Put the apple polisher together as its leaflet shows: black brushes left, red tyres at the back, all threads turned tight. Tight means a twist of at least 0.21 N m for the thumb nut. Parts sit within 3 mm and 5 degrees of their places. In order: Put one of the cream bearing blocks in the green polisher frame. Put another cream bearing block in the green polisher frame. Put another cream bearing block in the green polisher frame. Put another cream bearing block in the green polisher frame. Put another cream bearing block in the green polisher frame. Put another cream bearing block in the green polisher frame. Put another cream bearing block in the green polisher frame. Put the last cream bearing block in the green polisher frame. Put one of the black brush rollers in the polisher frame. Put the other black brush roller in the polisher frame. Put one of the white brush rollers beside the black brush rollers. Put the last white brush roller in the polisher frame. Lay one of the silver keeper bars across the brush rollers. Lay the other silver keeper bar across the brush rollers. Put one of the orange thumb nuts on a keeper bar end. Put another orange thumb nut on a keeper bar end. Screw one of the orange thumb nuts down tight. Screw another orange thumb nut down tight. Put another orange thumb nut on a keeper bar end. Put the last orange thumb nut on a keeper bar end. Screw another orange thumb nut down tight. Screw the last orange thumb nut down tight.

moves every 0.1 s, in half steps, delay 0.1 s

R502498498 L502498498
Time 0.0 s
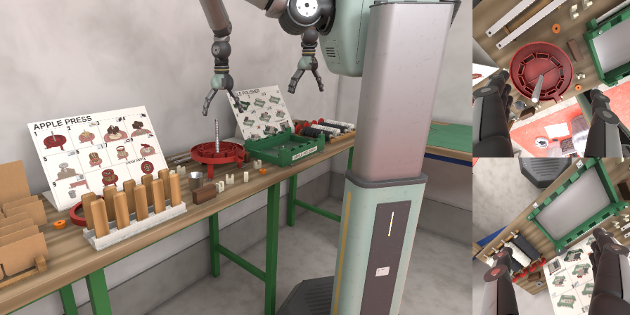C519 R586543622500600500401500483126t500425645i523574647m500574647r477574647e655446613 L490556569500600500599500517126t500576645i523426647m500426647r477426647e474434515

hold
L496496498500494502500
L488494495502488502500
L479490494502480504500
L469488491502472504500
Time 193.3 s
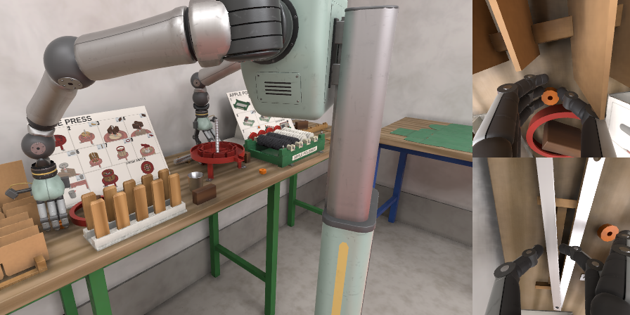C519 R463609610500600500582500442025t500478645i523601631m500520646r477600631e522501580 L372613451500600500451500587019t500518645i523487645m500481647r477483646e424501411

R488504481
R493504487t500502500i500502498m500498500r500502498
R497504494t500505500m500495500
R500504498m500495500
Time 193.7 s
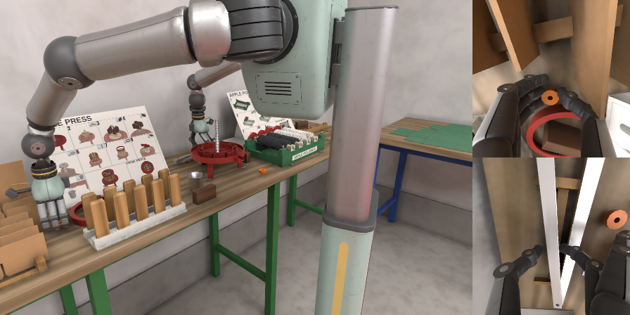C519 R459610606500600500582500442024t500478645i523600631m500520647r477603629e519503579 L372613451500600500451500587019t500518645i523487645m500481647r477483646e424501411

Rt500505500m500501500
R502498498t500502500m500496499
Rt500507497i500500499m500487495r500496504
Rt500512495i500497502m500478491r500494505
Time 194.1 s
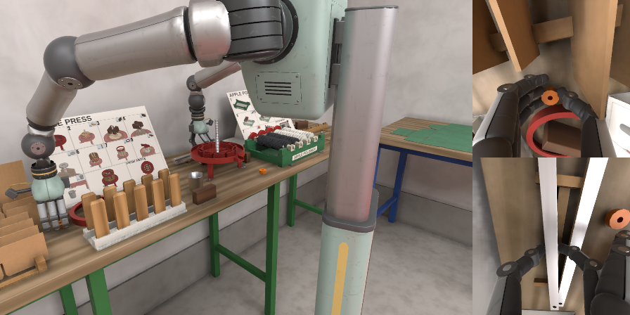C519 R459611606500600500582500442018t500482645i523600631m500518647r477603629e519503578 L372613451500600500451500587019t500518645i523487645m500481647r477483646e424501411

Rt500514493i500494504m500477489r500494505
Rt500515494i500495504m500477490r500494505
Ri500497502r500494505
Ri500499501r500494505
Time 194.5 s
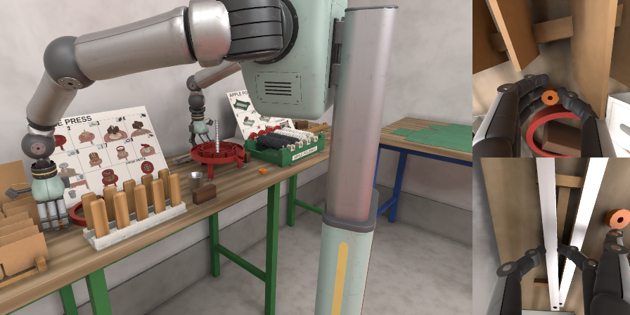C519 R459611606500600500582500442014t500483644i523591639m500515646r477597634e519503578 L372613451500600500451500587019t500518645i523487645m500481647r477483646e424501411

Ri500499501m500477489r500494504
Ri500498501
R500494498i500499501r500497502
Rr500496502
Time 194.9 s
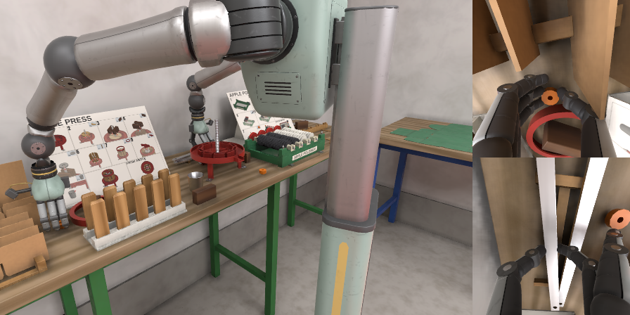C519 R459611606500600500582500442014t500483644i523589640m500515646r477589640e519503578 L372613451500600500451500587019t500518645i523487645m500481647r477483646e424501411

hold
hold
R504488498i500501499r500496502 L502488496
R504482500r500495502 L502472496
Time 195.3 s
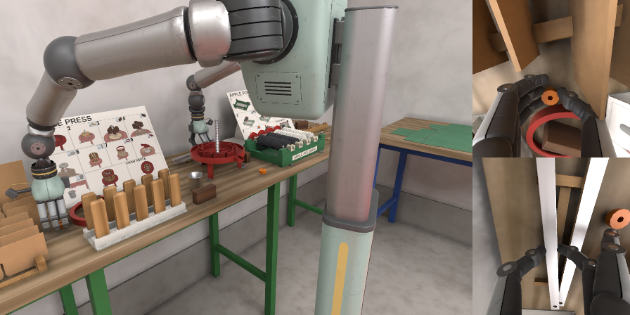C519 R459611606500600500582500442014t500483644i523588641m500515646r477585642e519503578 L372612451500600500451500587019t500518645i523487645m500481647r477483646e424501411

R507480509 L502448498
R513484513r500496502 L504428498
R514486518 L504418498
R512488519 L502420496
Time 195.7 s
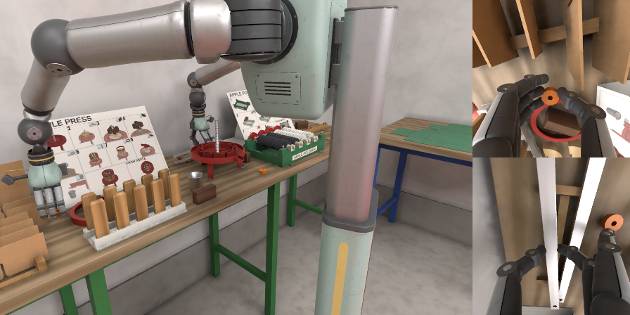C519 R460607609500600500582500442014t500483644i523584643m500515646r477580644e520501579 L372600450500600500451500587019t500518645i523487645m500481647r477483646e423494407

R510488517 L502440498
R507490511 L502464498
R508484503 L502484496
R511472495
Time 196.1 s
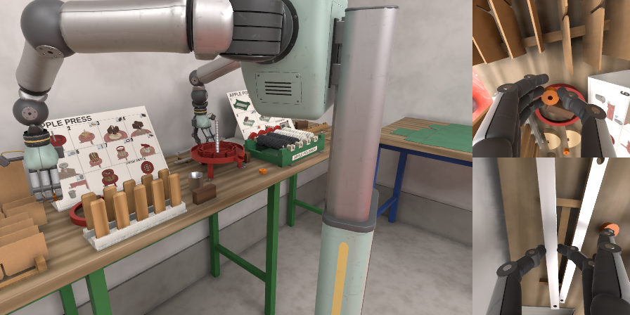C519 R462606612500600500582500442014t500483644i523584643m500515646r477579645e521501580 L372589451500600500451500587019t500518645i523487645m500481647r477483646e422486404

R519450492 L502498496
R529430489
R538414486500502500500
R546408483e558446520
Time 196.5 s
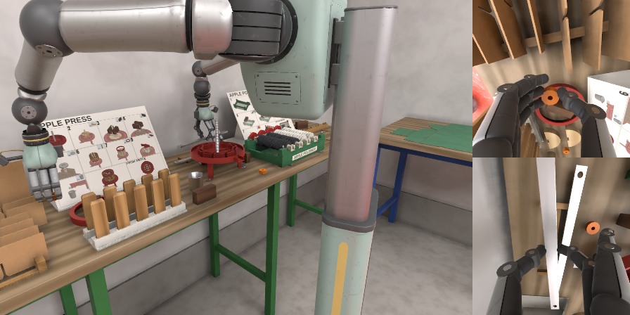C519 R466594611500600501582500442014t500483644i523584643m500515646r477579645e528495584 L372589450500600500451500587019t500518645i523487645m500481647r477483646e422485403

R554412482500502500500e562438519
R565422479500504500500e567444513
R575444474498504498500e571464510
R584462471500504498500e578474506 L502498498
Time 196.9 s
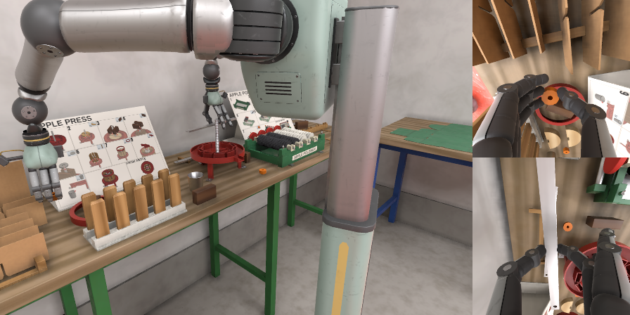C519 R478577607500600501580501440014t500483644i523584643m500515646r477579645e544483589 L372589450500600500451500587019t500518645i523487645m500481647r477483646e422486404

R594486468500504498500e586496505
R598500466e592512502
R604510465500504498500e591518494
R602512467500506498500e594520490
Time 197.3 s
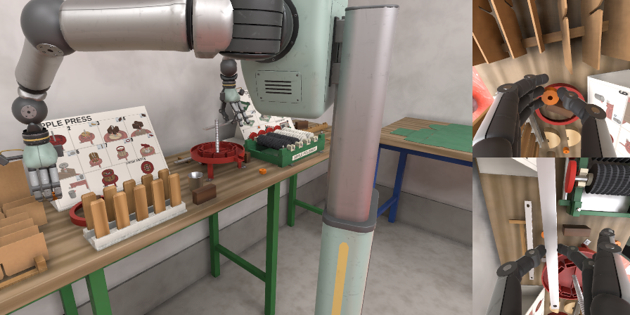C519 R499575601501600501579500438014t500483644i523584643m500515646r477579645e565481590 L372589451500600500451500587019t500518645i523487645m500481647r477483646e422485404

R598510466
R600508465500504498500
R603510463500504498500
R602510465500504500500
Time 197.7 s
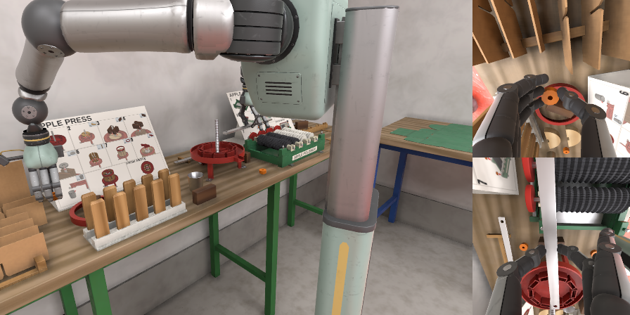C519 R521578594502600502576500436014t500483644i523584643m500515646r477579645e587487586 L372589451500600500451500587019t500518645i523487645m500481647r477483646e422486404

R602510471500504500500e591518456
R601510477500504498500e582500452
R602510491500504498500e576484450
R598508505500506498500e568470451
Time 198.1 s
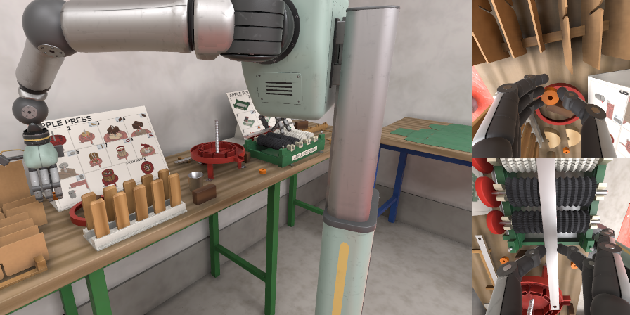C519 R546581590502600502574500433014t500483644i523584643m500515646r477579645e612490573 L372589451500600500451500587019t500518645i523487645m500481647r477483646e422486404

R601510519e555456452 Le501504506
R599510529502504498500e545450457
R591506532502504498500e534462463
R576504526
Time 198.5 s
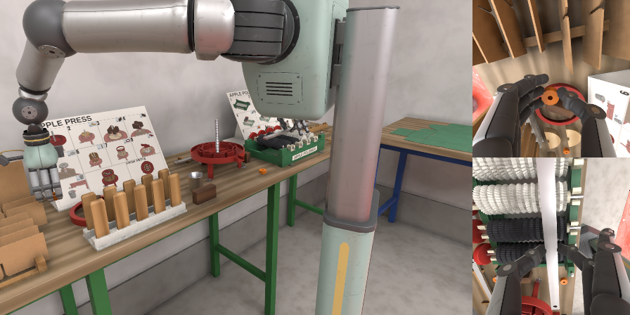C519 R567584596503600503572499431014t500483644i523584643m500515646r477579645e623481563 L372589451500600500451500587019t500518645i523487645m500481647r477483646e422486404

R552504518500502500500
R533502510
R516500502502502500500
R504498498
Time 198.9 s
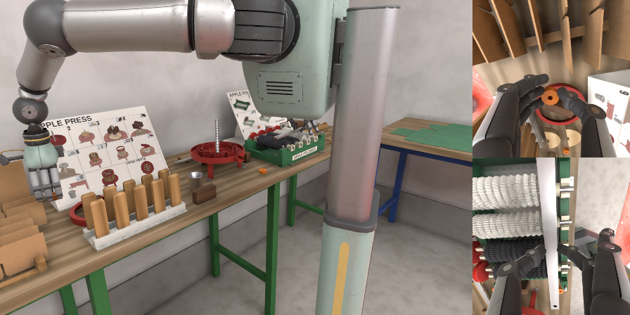C519 R575585599503600502571499430014t500483644i523584643m500515646r477579645e626479560 L372589451500600500451500587019t500518645i523487645m500481647r477483646e422486404

hold
hold
hold
hold
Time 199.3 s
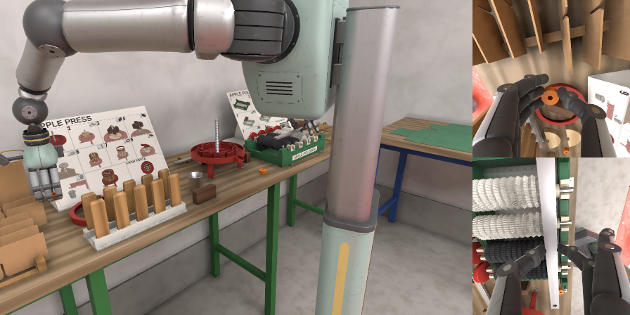C519 R575585599503600503571500430014t500483644i523584643m500515646r477579645e626479559 L372589451500600500451500587019t500518645i523487645m500481647r477483646e422486404

hold
R500498498
L500500496
hold
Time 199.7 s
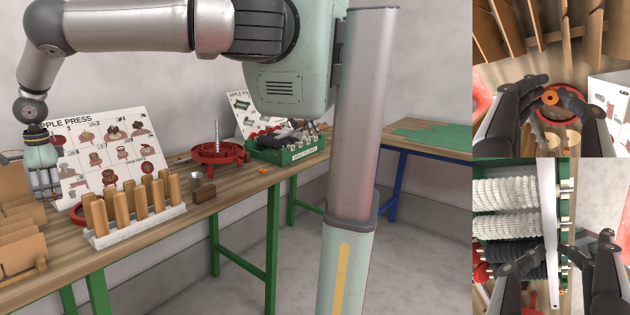C519 R575585599503600503571500430014t500483644i523584643m500515646r477579645e626479560 L372589451500600500451500587019t500518645i523487645m500481647r477483646e422486404

R500498496
L500498498
hold
hold
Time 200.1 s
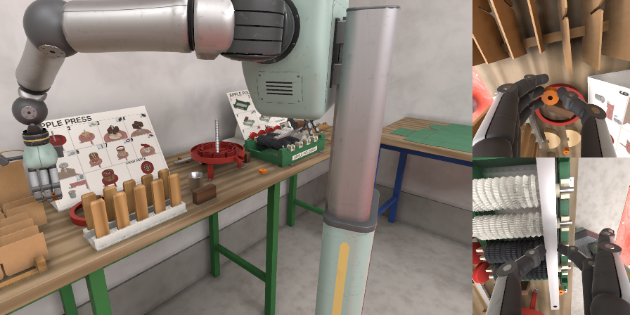C519 R574585599503600503571500430014t500483644i523584643m500515646r477579645e626479560 L372589451500600500451500587019t500518645i523487645m500481647r477483646e422486404

hold
hold
R505498492
R509502487
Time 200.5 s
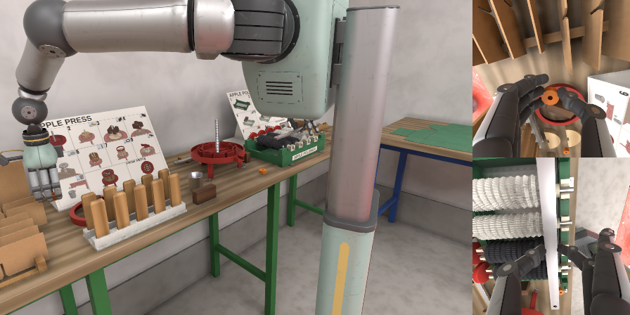C519 R574585599503600503571500430014t500483644i523584643m500515646r477579645e626479560 L372589451500600500451500587019t500518645i523487645m500481647r477483646e422486404

R518506480
R525510475500498500500
R523514476
R516514482
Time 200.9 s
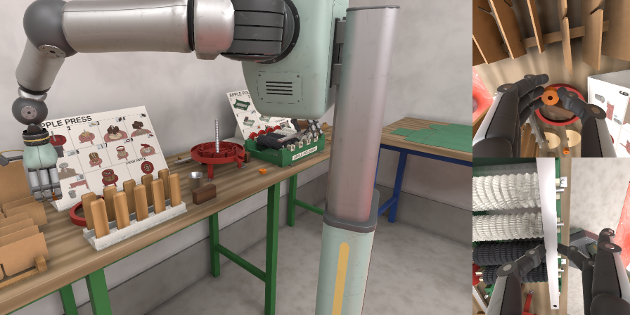C519 R579588595503600503572500430014t500483644i523584643m500515646r477579645e629478556 L372589450500600500451500587019t500518645i523487645m500481647r477483646e422486404

R507512491
R502508496
hold
hold
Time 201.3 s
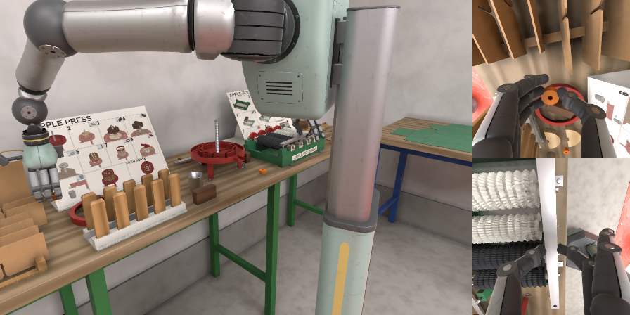C519 R580590594503600503572500430014t500483644i523584643m500515646r477579645e629478556 L372589451500600500451500587019t500518645i523487645m500481647r477483646e422486405

hold
R500498496
R500504498
R500508498
R500508498
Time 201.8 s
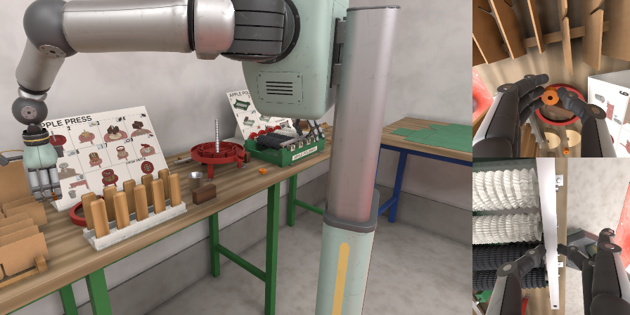C519 R580591594503600503572500430014t500483644i523584643m500515646r477579645e629478556 L372589450500600500451500587019t500518645i523487645m500481647r477483646e422486404

R500508498e500510502
R502508496
R502504496
hold
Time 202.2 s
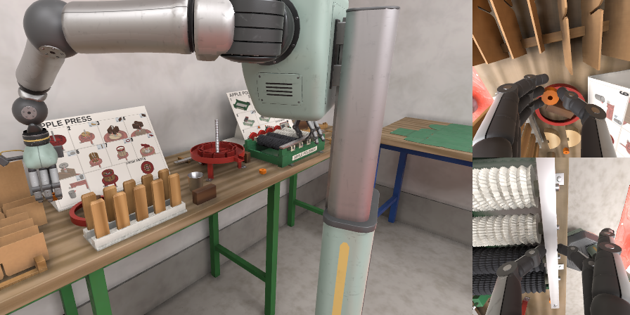C519 R580594594503600503572500430014t500483644i523584643m500515646r477579645e629480557 L372589451500600500451500587019t500518645i523487645m500481647r477483646e422486404

hold
Rt500511496i500504498m500482492r500499500
Rt500504499i500501499m500494498
R502494496t500499500i500499500m500501500r500501500
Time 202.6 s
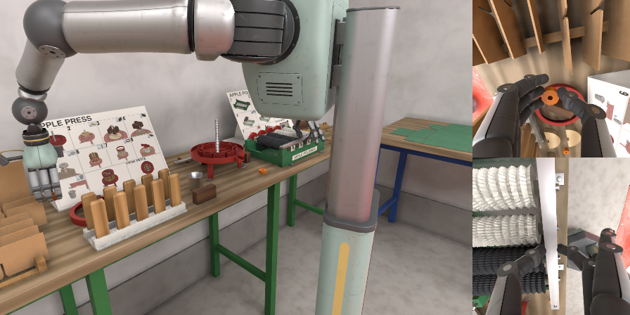C519 R580594594503600503572500430015t500483644i523585642m500515646r477578645e628480557 L372589451500600500451500587019t500518645i523487645m500481647r477483646e422486404

Rr500501500
R502494496t500499500
R500492496i500501500m500500499
R498484498t500497500i500507496m500503500r500508496
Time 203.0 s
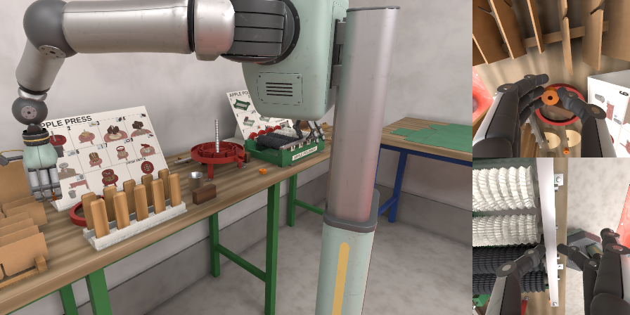C519 R580593594503600503572500430017t500482644i523584643m500517646r477579645e629479557 L372589451500600500451500587019t500518645i523487645m500481647r477483646e422486404

R496476500500504500500i500512492r500514492
R480468502500514500500t500497500i500511492r500514492
R459464504500526500500t500498500i500507495m500502500r500512492
R435470507500544500500t500497500i500504496m500503500r500509493
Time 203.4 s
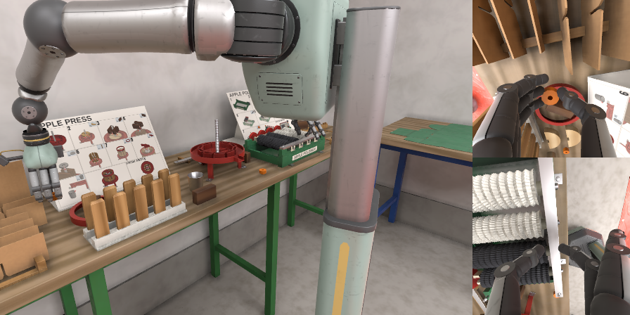C519 R576587594503600503564500423023t500479645i523595635m500520646r477594636e628479558 L372589450500600500451500587019t500518645i523487645m500481647r477483646e422486404

R416478511500558500500i500504496
R402488514500564502500r500504497e436514568
R396496513500568502500r500504496
R398500511500570500500
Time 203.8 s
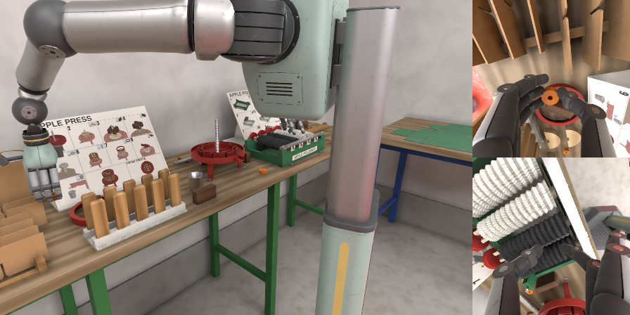C519 R558584597503600501530500404027t500477645i523595636m500522646r477599633e619481567 L372589451500600500451500587019t500518645i523487645m500481647r477483646e422486405

R396498511502572500500r500503497
R398496511502572500500
R396496511502572502500
R398498511500570502500
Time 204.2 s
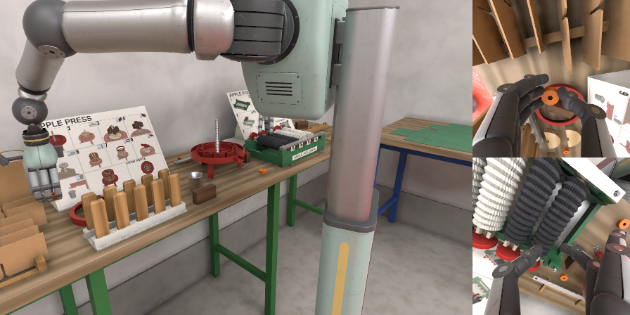C519 R533584600503600499470500405028t500477645i523595636m500522646r477602630e597487582 L372589451500600500451500587019t500518645i523487645m500481647r477483646e422486404

R398500509500570502500
R399500503502570500500
R398498495502570500500e405510526
R397498483502570500500
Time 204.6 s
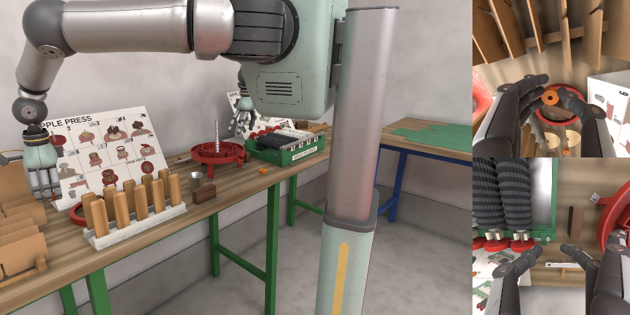C519 R513584601502600498431500428028t500477645i523595636m500522646r477602630e583491587 L372589451500600500451500587019t500518645i523487645m500481647r477483646e422486404

R400496475502570500500
R401502467502572500500e405502508
R403502467502570500500e399488503
R403502467504570500500e398488497
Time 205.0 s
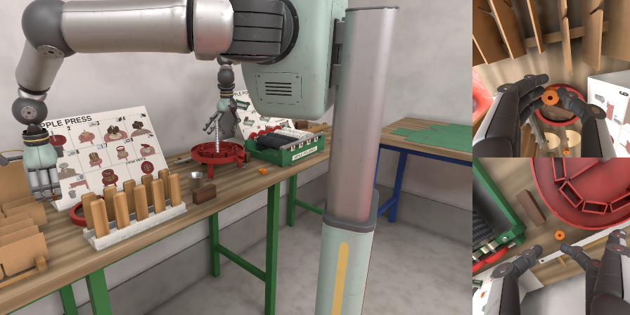C519 R491585595501600498404501472028t500477645i523595636m500522646r477602629e562492590 L372589451500600500451500587019t500518645i523487645m500481647r477483646e422486404

R403504465502570500500e394488491
R401504465502570502500e395486485
R401504467502570502500e394492478
R403512467502570500500e391498468
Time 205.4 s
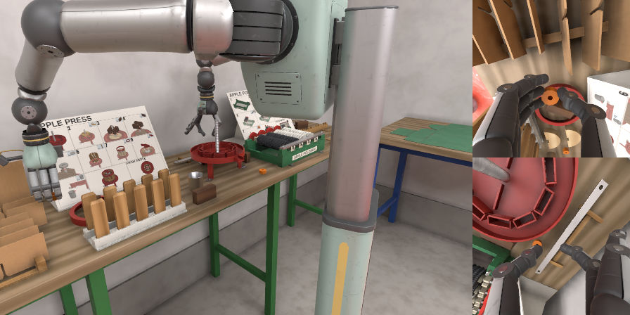C519 R469586588500600499403500524028t500477645i523595636m500522646r477602629e541489588 L372589451500600500451500587019t500518645i523487645m500481647r477483646e422486404

R409520468502566500500e398506461
R421526471502558500500
R440532477502544500500
R463528486502528502500
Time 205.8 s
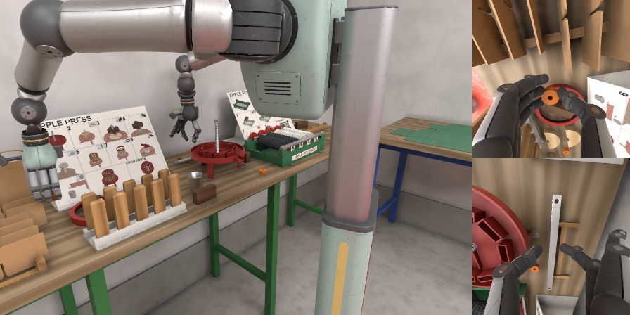C519 R450591582501600500424501564028t500477645i523595636m500522646r477602629e520490581 L372589450500600500451500587019t500518645i523487645m500481647r477483646e422486404

R483518492502514502500
R496508498500506502500
hold
hold
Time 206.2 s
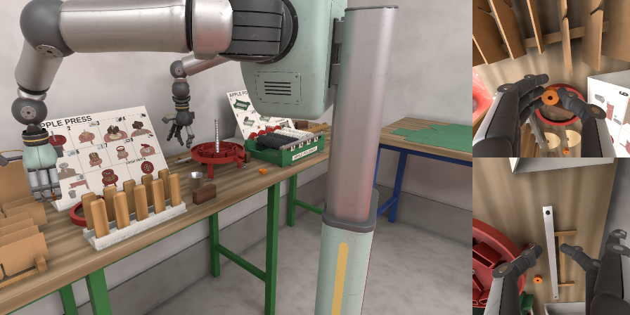C519 R446595581500600500431500572028t500477645i523595636m500522646r477602629e514494577 L372589450500600500451500587019t500518645i523487645m500481647r477483646e422486404

hold
hold
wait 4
R511498507
R522502516
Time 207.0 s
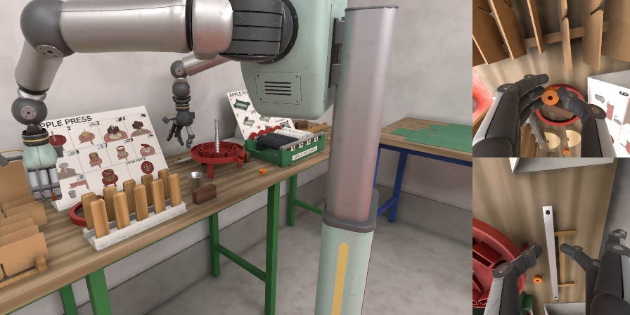C519 R446595581500600500430500572028t500477645i523595636m500522646r477602629e515494578 L372589450500600500451500587019t500518645i523487645m500481647r477483646e422486404

R539506532
R551508546
R561510553
R561512553
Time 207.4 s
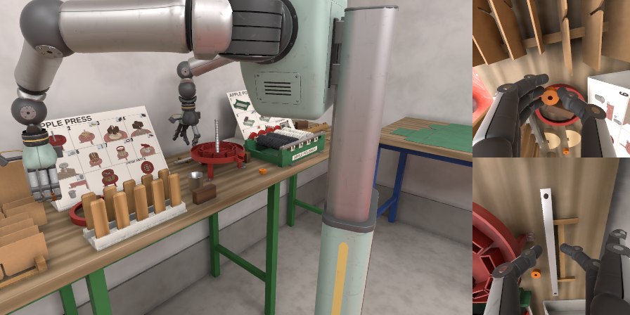C519 R453596588500600500431500572028t500477645i523595636m500522646r477602629e521494581 L372589450500600500451500587019t500518645i523487645m500481647r477483646e422486404

R551514546e529498511
R539518532e515500506
R522524516e500512500
R510528505
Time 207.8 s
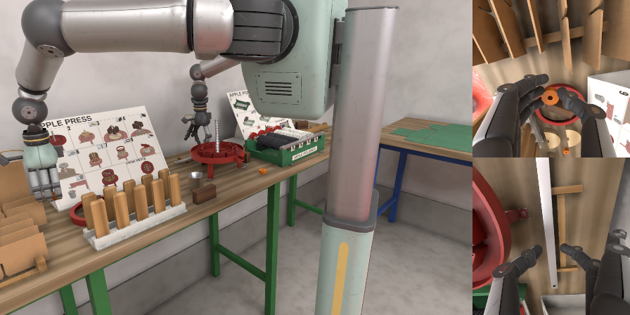C519 R465600598500600500430500572028t500477645i523595636m500522646r477602629e530495584 L372589451500600500451500587019t500518645i523487645m500481647r477483646e422486404

R502530498
R502532498t500501500i500508493m500499500
R502530498t500504500m500496500
R502526498i500507494
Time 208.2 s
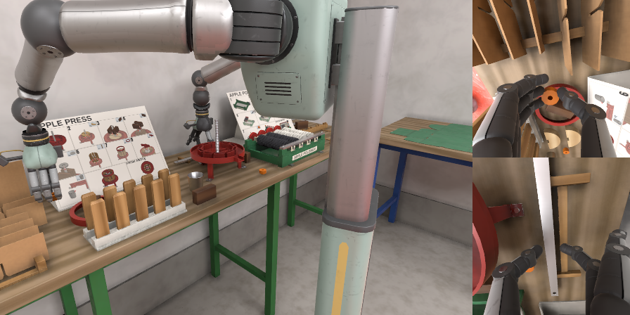C519 R465607599500600500431500572028t500477645i523596635m500522646r477602629e528498584 L372589450500600500451500587019t500518645i523487645m500481647r477483646e422486404

R500518498t500504500m500496500
R502512496t500501500m500496500
Rt500499500m500496500
Rm500496500
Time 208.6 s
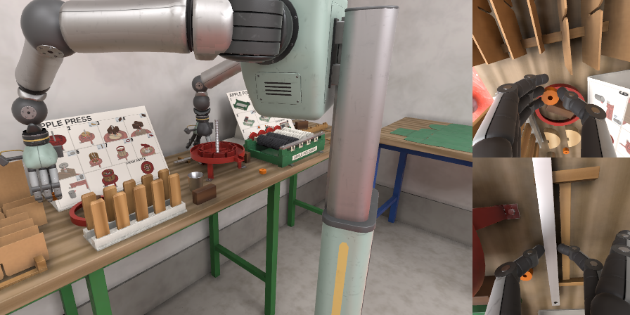C519 R465612599500600500430500572020t500480645i523601631m500517646r477602629e527501583 L372589450500600500451500587019t500518645i523487645m500481647r477483646e422486404

Rt500505498i500501499m500493497r500499501
R502498498t500512496i500498502m500485493r500495504
Rt500516494i500494505m500479490r500494505
Ri500493506r500494505
Rt500515495i500493506r500494505
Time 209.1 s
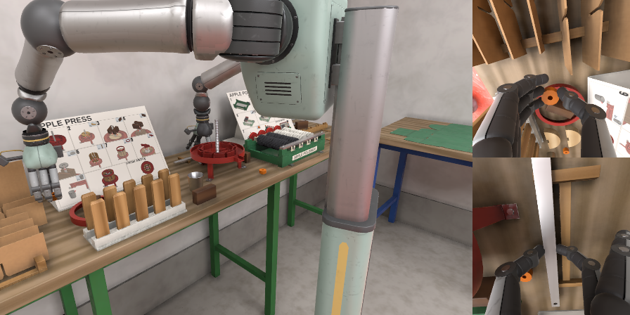C519 R465612599500600500430500572014t500482644i523597634m500514645r477597633e527501583 L372589450500600500451500587019t500518645i523487645m500481647r477483646e422486404

Ri500494504m500479491r500493505
Ri500496503r500493504
R500494498i500496503m500479490r500493504
R500488498i500496503r500493504
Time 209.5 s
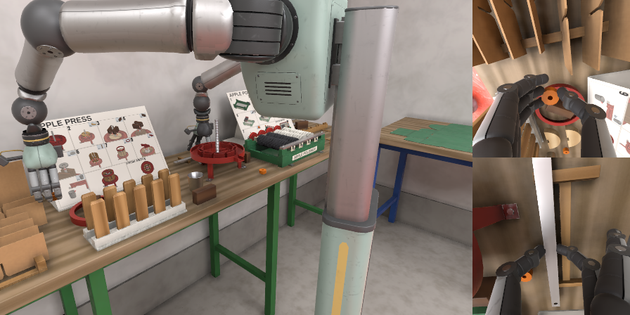C519 R465612599500600500431500572014t500482644i523590639m500514646r477590638e527501583 L372589450500600500451500587019t500518645i523487645m500481647r477483646e422486404

R500480498i500499501r500493504
R504470498t500514494r500493504
R512452499r500493503
R524438503
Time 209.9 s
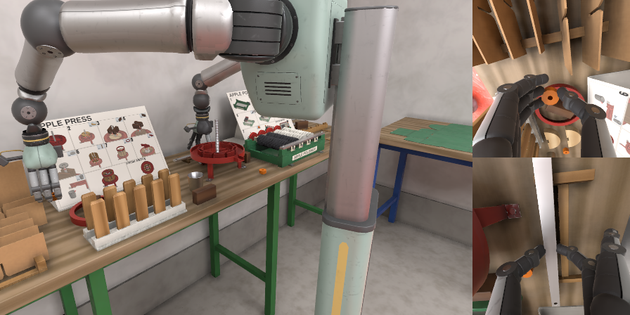C519 R465608599500600500431500572014t500482644i523588641m500514646r477582643e528499583 L372589451500600500451500587019t500518645i523487645m500481647r477483646e422486404

R545434511
R567436515
R582442519e574466520
R590450524
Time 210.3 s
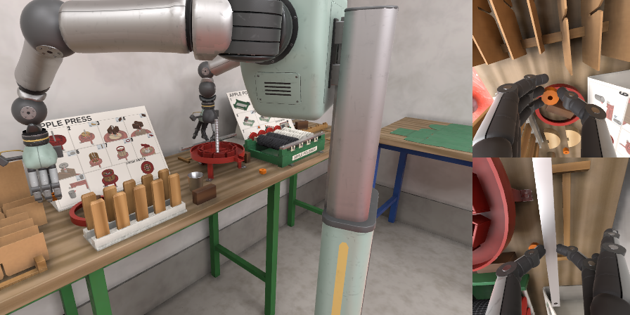C519 R476594602499600500431499572014t500482644i523588641m500514646r477577645e545490589 L372589450500600500451500587019t500518645i523487645m500481647r477483646e422486404

R596460524
R600466525
R600474525
R600478525
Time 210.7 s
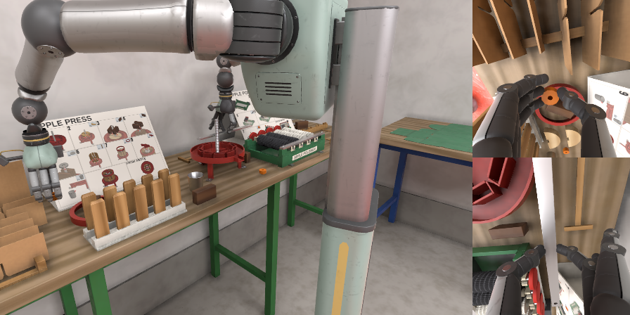C519 R496586608499600500430500572014t500482644i523588641m500514646r477577645e566488590 L372589451500600500451500587019t500518645i523487645m500481647r477483646e422486404

R604482525
R604486525
R602492525
R604496525
